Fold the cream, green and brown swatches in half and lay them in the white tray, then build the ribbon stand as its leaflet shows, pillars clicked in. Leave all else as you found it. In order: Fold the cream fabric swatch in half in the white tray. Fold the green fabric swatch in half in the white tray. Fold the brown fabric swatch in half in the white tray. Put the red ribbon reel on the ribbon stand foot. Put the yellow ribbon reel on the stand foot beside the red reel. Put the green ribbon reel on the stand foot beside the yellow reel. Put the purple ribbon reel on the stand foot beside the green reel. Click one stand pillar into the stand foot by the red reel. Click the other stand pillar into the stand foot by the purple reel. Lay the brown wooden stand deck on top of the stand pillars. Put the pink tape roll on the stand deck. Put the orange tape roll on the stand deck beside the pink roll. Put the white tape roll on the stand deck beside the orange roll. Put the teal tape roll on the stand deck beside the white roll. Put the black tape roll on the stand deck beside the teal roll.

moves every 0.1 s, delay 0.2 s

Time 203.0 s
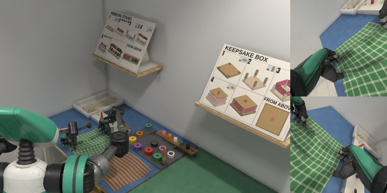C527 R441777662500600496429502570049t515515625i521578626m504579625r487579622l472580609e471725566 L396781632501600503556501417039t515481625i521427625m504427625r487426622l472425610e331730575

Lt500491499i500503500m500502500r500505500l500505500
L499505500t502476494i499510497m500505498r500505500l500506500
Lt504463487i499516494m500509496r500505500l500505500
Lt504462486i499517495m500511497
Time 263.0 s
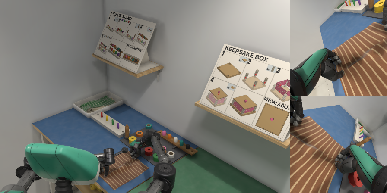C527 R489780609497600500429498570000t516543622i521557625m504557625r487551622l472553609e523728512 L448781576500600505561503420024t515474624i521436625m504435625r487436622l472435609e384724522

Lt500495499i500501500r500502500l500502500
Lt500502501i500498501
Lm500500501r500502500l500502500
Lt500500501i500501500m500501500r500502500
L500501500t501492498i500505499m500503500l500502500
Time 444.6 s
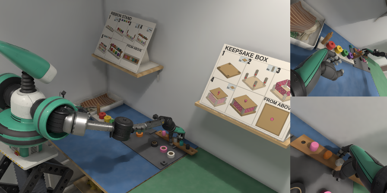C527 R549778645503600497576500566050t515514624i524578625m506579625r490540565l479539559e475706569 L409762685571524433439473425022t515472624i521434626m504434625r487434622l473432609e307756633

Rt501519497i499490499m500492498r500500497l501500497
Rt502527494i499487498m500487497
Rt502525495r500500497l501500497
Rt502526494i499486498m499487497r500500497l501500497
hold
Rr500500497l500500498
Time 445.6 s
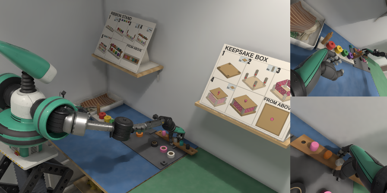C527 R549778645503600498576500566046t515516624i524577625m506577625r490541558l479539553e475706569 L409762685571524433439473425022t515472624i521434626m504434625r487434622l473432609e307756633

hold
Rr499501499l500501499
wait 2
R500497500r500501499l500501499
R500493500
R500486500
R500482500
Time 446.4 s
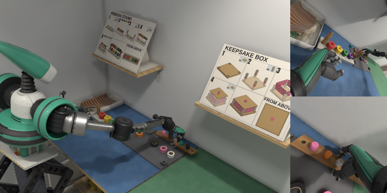C527 R549777645503600497576500566046t515516624i524577625m506577625r490542556l478542551e475706569 L409762685571524433439473425022t515472624i521434626m504434625r487434622l473432609e307756633

R500483500
R499488500
R500493500
hold
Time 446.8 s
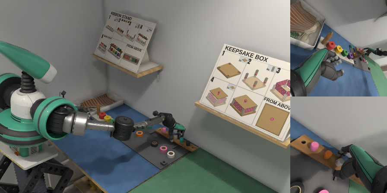C527 R549771645503600497576500565046t515516624i524577625m506577625r490543556l478542550e476703566 L409762685571524433439473425022t515472624i521434626m504434625r487434622l473432609e307756633

hold
hold
R496491497e503492491
R491483494501500501500
R487472489502500502500
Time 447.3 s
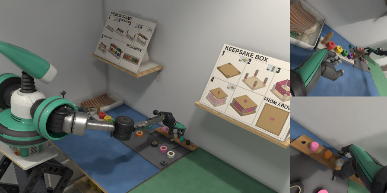C527 R549770645503600497576500565046t515516624i524577625m506577625r490543556l478542550e477702565 L409762685571524433439473425022t515472624i521434626m504434625r487434622l473432609e307756633

R482467487502499502500
R475468486501499502500
R468476487
R463481487
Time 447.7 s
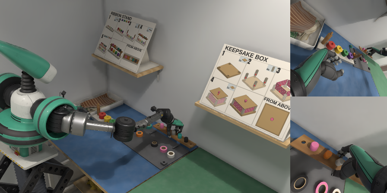C527 R543760641501600500575499566046t515516624i524577625m506577625r490543556l478542550e479697552 L409762685571524433439473425022t515472624i521434626m504434625r487434622l473432609e307756633

R461483487
R460484486
R460485486
R460486487
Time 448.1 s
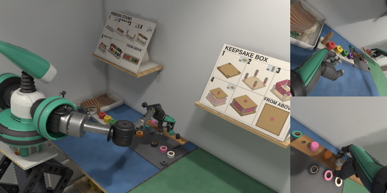C527 R528752636501600500575499566046t515516624i524577625m506577625r490543556l478542550e478693538 L409762685571524433439473426022t515472624i521434626m504434625r487434622l473432609e307756633

R460487491
R461490503
R462494516e503498509
R462497524500499501500e505500517
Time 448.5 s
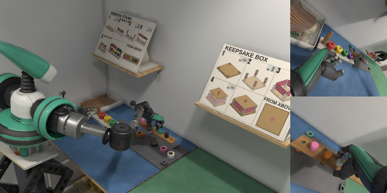C527 R512747631501600500576499566046t515516624i524577625m506577625r490543556l478542550e476691531 L409762685571524433439473426022t515472624i521434626m504434625r487434622l473432609e307756633

R463498525e505502520
R465498526t501526495m500487497e505504524
R466499528500500501500e505505529
R468499530e504505532
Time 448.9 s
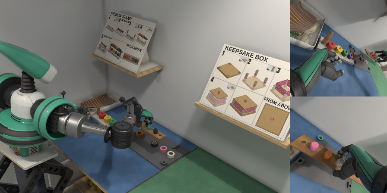C527 R497746640501600500575499566046t515516624i524577625m506577625r490543556l478542550e478692539 L409762685571524433439473425022t515472624i521434626m504434625r487434622l473432609e307756633

R469499531
R470499532
R470500532
R471499532
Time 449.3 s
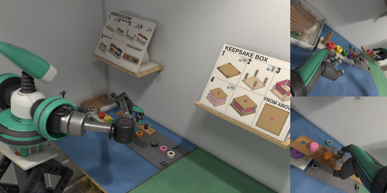C527 R485746653500600500575500566046t514515625i524577625m506577625r490543556l478542550e479694552 L409762685571524433439473425022t515472624i521434626m504434625r487434622l473432609e307756633

R470499532
R470500531e493502539
R470500531e491500538
R470499532e489500538
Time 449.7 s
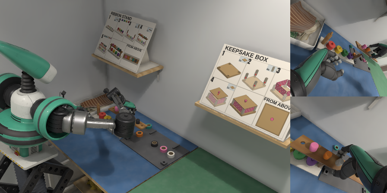C527 R473746666500600500575500566046t514515625i524577625m506577625r490543556l478542550e478696568 L409762685571524433439473425022t515472624i521434626m504434625r487434622l473432609e307756633

R470499532500500501500
R470500531
R470499531
R470501531
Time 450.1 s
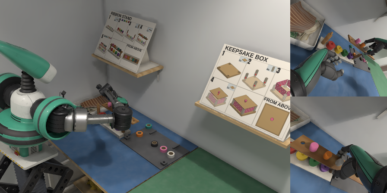C527 R461746679500600500575500566046t514515625i524577625m506577625r490543556l478542550e472697583 L409762685571524433439473425022t515472624i521434626m504434625r487434622l473432609e307756633

R472502530e480500533
R478507523
R486510515
R494508507t503527494
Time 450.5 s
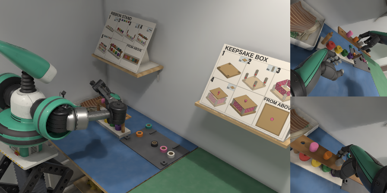C527 R449747691500600500575500566046t514515625i524577625m506577625r490543556l478542550e465698596 L409762685571524433439473425022t515472624i521434626m504434625r487434622l473432609e307756633

R498503502
hold
hold
hold
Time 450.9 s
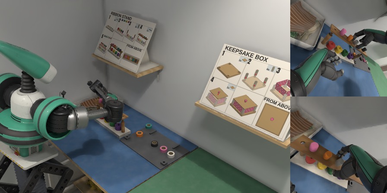C527 R447750694500600500575500566046t514515625i524577625m506577625r490543556l478542550e463699598 L409762685571524433439473425022t515472624i521434626m504434625r487434622l473432609e307756633

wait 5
R500500499
R500501499
R500503499501500499500
R499504500502500499500
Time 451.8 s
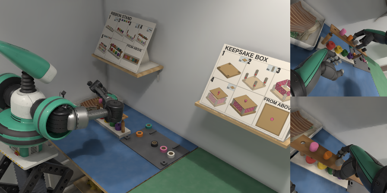C527 R447750694500600500575500566046t515515625i524577625m506577625r490543556l478542550e463699598 L409762685571524433439473425022t515472624i521434626m504434625r487434622l473432609e307756633

R499504500502501499500
R500503499
R500501499
hold
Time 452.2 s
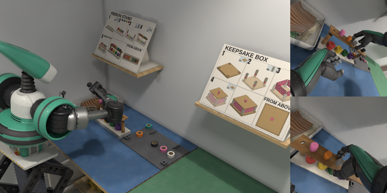C527 R447752694501600502576497565046t515515625i524577625m506577625r490543556l478542550e463700597 L409762685571524433439473425022t515472624i521434626m504434625r487434622l473432609e307756633

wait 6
R500500500
R500501501
R500502501t504527494
R499503500
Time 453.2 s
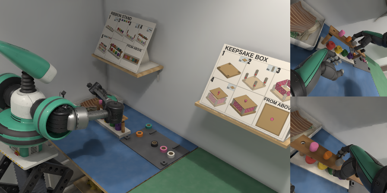C527 R447752694501600502576497565046t515515625i524577625m506577625r490543556l478542550e463700597 L409762685571524433439473425022t515472624i521434626m504434625r487434622l473432609e307756633

hold
R499502499
R500502500
R500503500
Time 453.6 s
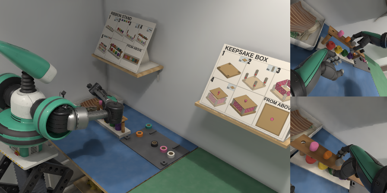C527 R447753694502600502576497565046t516515625i524577625m506577625r490543556l478542550e463701598 L409762685571524433439473425022t515472624i521434626m504434625r487434622l473432609e307756633

hold
hold
hold
R500501500
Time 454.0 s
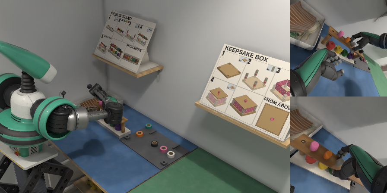C527 R447754694501600502576497565046t515515625i524577625m506577625r490543556l478542550e463701597 L409762685571524433439473425022t515472624i521434626m504434625r487434622l473432609e307756633

R500502500
R500503500
R500503500
R499503500
R499503500
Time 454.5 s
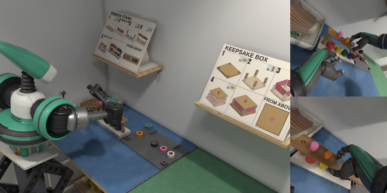C527 R447755694501600502576497565046t515515625i524577625m506577625r490543556l478542550e463702597 L409762685571524433439473425022t515472624i521434626m504434625r487434622l473432609e307756633

hold
R500500500
hold
hold
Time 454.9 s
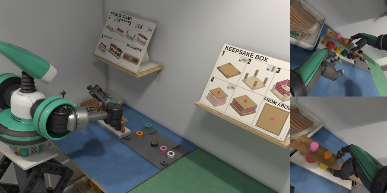C527 R447756694501600502576497565046t515515625i524577625m506577625r490543556l478542550e462702597 L409762685571524433439473425022t515472624i521434626m504434625r487434622l473432609e307756633

hold
hold
hold
hold
Rt502527494
hold
R500500500
R500501500
R500502500
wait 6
R500501500
Rt501516497i499492499m500492498
Rt500503500i500499500m500499500
R500500500t500499500i500501500m500501500
Rt500499500i500502500m500502500
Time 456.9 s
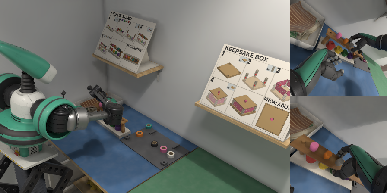C527 R447757694501600502576497565049t515514625i524578625m507578625r490543556l478542550e462703597 L409762685571524433439473425022t515472624i521434626m504434625r487434622l473432609e307756633

Rt500499500i500502500m500502500
Rt500498500i500502500m500502500
Rt500493500i500507500m500507500r500499502l500499502
Rr500499504l500499503
Rt500496500r500497505l501498506
Rr500499506l501499503
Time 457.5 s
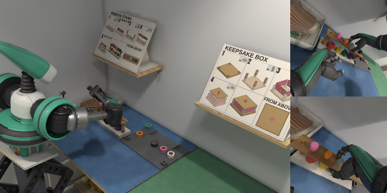C527 R447757694501600502576497565062t515508625i524584625m507585625r490542558l478541552e462703597 L409762685571524433439473425022t515472624i521434626m504434625r487434622l473432609e307756633

hold
R500499500r500500504l500500502
R500490500500499500500r500500502
R500480500499499500500r500500502
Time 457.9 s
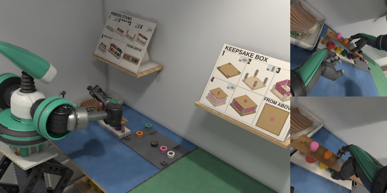C527 R447757694501600502576497565064t515507625i524586625m507586625r490540564l478540556e462703597 L409762685571524433439473425022t515472624i521434626m504434625r487434622l473432609e307756633

R500472500498499501500l500500502e503485502
R499472500r500500501e502484502
R500480500499499501500
R500491500l501500501
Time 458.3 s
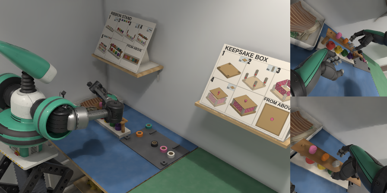C527 R447748694501600501575499566064t515507625i524586625m507586625r490540566l478540559e463698598 L409762685571524433439473425022t515472624i521434626m504434625r487434622l473432609e307756633

hold
hold
R497500504t500501500i500498500m500498500
R492500508t500507500i500493500m500493500
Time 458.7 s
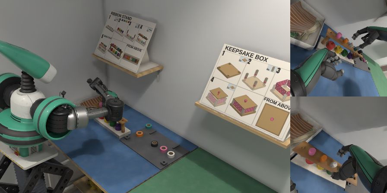C527 R447745694500600500575500567064t515507625i524586625m507586625r490540566l479540559e463697598 L409762685571524433439473425022t515472624i521434626m504434625r487434622l473432609e307756633

R487500514500499500500t500511500i500488500m500488500
R485500517500498500500t500511500i500488500m500488500
R483500519t500510500i500488500m500488500
R482500519500498500500t500510500i500489500m500489500
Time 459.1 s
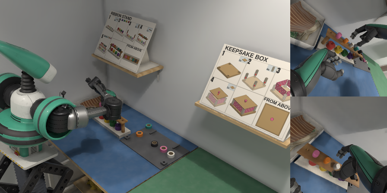C527 R442745699500600500574500568044t515516625i524575625m507575625r490540566l479540559e459697603 L409762685571524433439473425022t515472624i521434626m504434625r487434622l473432609e307756633

R482500519t500510500i500495500m500495500
R483499519500498500500t500502500i500498500
R483499519t501507498i499494499m499495499r500500499l500500499
R483500520501498500500t500502500i500498500m500497500r500500501l500499500
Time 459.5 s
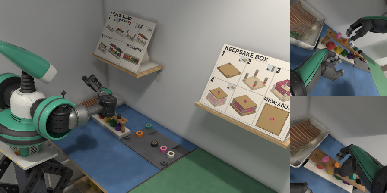C527 R435746707500600499572501569025t515526625i524566626m507566625r490540566l479540559e452697610 L409762685571524433439473425022t515472624i521434626m504434625r487434622l473432609e307756633

R482500520501498500500t500507498i500497499m500497499r500500499e478496516
R483501519501498500500t501514496i499495498m500495497r500500497l500500498e478495515
R484504517500498499500t500499500i500501500m499500500r499500500l501500500
R486507515500498499500t500503500i500498500m500498500r500500499l500500499
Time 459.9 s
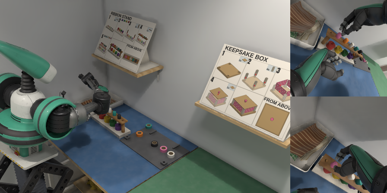C527 R428746715500600500570500571013t515534623i523561624m506562624r490540565l479539559e442696616 L409762685571524433439473425022t515472624i521434626m504434625r487434622l473432609e307756633

R490510510t500505499i500497500m500497500r500501498l500501498
R496511504t500496501i500502501m500502501r500500501l500500501
R500508500r500500502
Rr500500502
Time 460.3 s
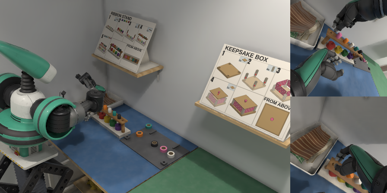C527 R424749719500600499569500572006t516538622i523559624m506559624r490541563l478540557e435697620 L409762685571524433439473425022t515472624i521434626m504434625r487434622l473432609e307756633

Rr500500501
hold
hold
hold
hold
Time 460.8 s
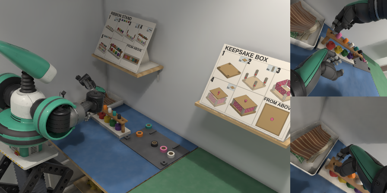C527 R425750719501600500569500572019t515530624i523563626m506563625r490540566l479539559e436697619 L409762685571524433439473425022t515472624i521434626m504434625r487434622l473432609e307756633

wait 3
R500501500
R500503500
R500505500
R500506500
R499506500
R499506499
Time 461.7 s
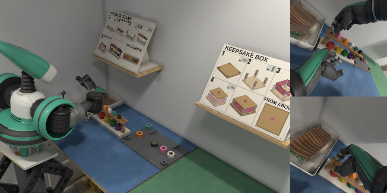C527 R425752719501600500569500572019t515530624i523563626m506563625r490540566l479539559e435698619 L409762685571524433439473425022t515472624i521434626m504434625r487434622l473432609e307756633

R500505499
R500505499
Rm501501500
Rt499500501
